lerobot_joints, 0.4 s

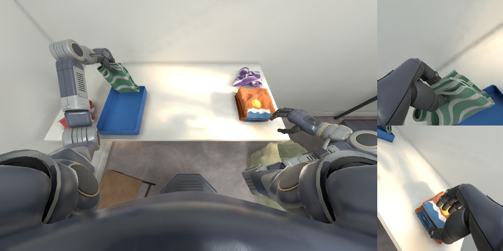R joints 47 19 22 105 60 -115 -67, 364 -392 178, 32 19 -93, 80 46 37, 44, tips 15 17 124, 21 76 126, 4 77 126, -13 77 122, -27 79 109. L joints 39 55 -28 68 34 -69 -10, 669 389 231, 21 0 -98, -98 0 -21, 7, tips 16 -30 126, 23 -52 126, 5 -52 126, -13 -49 123, -28 -48 109. Torso joints 624. Base. Head 0 62. Camera 98 0 666, 47 0 -88, 0 -100 0
{"right_j1.pos": 46.7, "right_j2.pos": 18.5, "right_j3.pos": 22.4, "right_j4.pos": 104.6, "right_j5.pos": 59.6, "right_j6.pos": -115.1, "right_j7.pos": -66.8, "right_grip.pos": 46, "right_thumb_x.pos": 14.9, "right_thumb_y.pos": 17.1, "right_thumb_z.pos": 124.5, "right_index_x.pos": 21.3, "right_index_y.pos": 76.4, "right_index_z.pos": 125.7, "right_middle_x.pos": 3.7, "right_middle_y.pos": 76.5, "right_middle_z.pos": 125.5, "right_ring_x.pos": -12.5, "right_ring_y.pos": 76.8, "right_ring_z.pos": 121.6, "right_little_x.pos": -27.0, "right_little_y.pos": 78.9, "right_little_z.pos": 109.2, "left_j1.pos": 39.4, "left_j2.pos": 54.8, "left_j3.pos": -27.8, "left_j4.pos": 68.1, "left_j5.pos": 33.8, "left_j6.pos": -68.5, "left_j7.pos": -9.8, "left_grip.pos": 7, "left_thumb_x.pos": 15.9, "left_thumb_y.pos": -30.2, "left_thumb_z.pos": 125.8, "left_index_x.pos": 23.2, "left_index_y.pos": -51.5, "left_index_z.pos": 125.8, "left_middle_x.pos": 4.6, "left_middle_y.pos": -51.9, "left_middle_z.pos": 125.7, "left_ring_x.pos": -13.0, "left_ring_y.pos": -48.8, "left_ring_z.pos": 122.5, "left_little_x.pos": -28.0, "left_little_y.pos": -48.5, "left_little_z.pos": 109.2, "t1.pos": 624.3, "forward.pos": 0.0, "left.pos": 0.0, "turn_left.pos": 0.0, "pan.pos": -0.1, "tilt.pos": 61.9}

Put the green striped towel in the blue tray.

{"right_j1.pos": 46.7, "right_j2.pos": 18.5, "right_j3.pos": 22.4, "right_j4.pos": 104.7, "right_j5.pos": 59.6, "right_j6.pos": -115.2, "right_j7.pos": -66.8, "right_grip.pos": 46, "right_thumb_x.pos": 15.0, "right_thumb_y.pos": 16.9, "right_thumb_z.pos": 124.3, "right_index_x.pos": 21.0, "right_index_y.pos": 75.8, "right_index_z.pos": 126.1, "right_middle_x.pos": 3.8, "right_middle_y.pos": 76.1, "right_middle_z.pos": 124.8, "right_ring_x.pos": -12.4, "right_ring_y.pos": 76.4, "right_ring_z.pos": 121.5, "right_little_x.pos": -27.4, "right_little_y.pos": 78.3, "right_little_z.pos": 109.4, "left_j1.pos": 39.7, "left_j2.pos": 51.4, "left_j3.pos": -27.9, "left_j4.pos": 66.4, "left_j5.pos": 33.8, "left_j6.pos": -63.4, "left_j7.pos": -12.4, "left_grip.pos": 0, "left_thumb_x.pos": 17.2, "left_thumb_y.pos": -57.7, "left_thumb_z.pos": 115.8, "left_index_x.pos": 20.2, "left_index_y.pos": -38.6, "left_index_z.pos": 120.3, "left_middle_x.pos": 4.8, "left_middle_y.pos": -44.9, "left_middle_z.pos": 122.2, "left_ring_x.pos": -12.6, "left_ring_y.pos": -47.2, "left_ring_z.pos": 121.9, "left_little_x.pos": -27.9, "left_little_y.pos": -48.4, "left_little_z.pos": 109.2, "t1.pos": 624.2, "forward.pos": -0.1, "left.pos": 0.0, "turn_left.pos": 0.0, "pan.pos": -0.1, "tilt.pos": 61.9}
